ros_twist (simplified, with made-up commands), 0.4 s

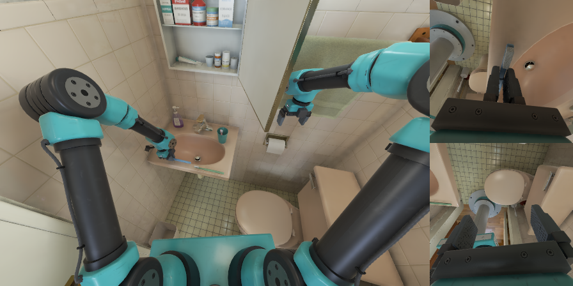R 553 -381 280, 0 0 -100, -1 -100 0, 94. L 559 233 23, 3 -14 -99, 96 -29 7, 11. Camera 49 -3 711, 67 -3 -75, -5 -100 0

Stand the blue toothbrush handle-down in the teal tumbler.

right_twist: {linear: {x: 0.000, y: 0.000, z: 0.000}, angular: {x: 0.00, y: 0.00, z: 0.00}}
right_gripper: {position: 0.094}
left_twist: {linear: {x: 0.094, y: -0.104, z: 0.184}, angular: {x: 0.57, y: -0.19, z: -0.08}}
left_gripper: {position: 0.000}
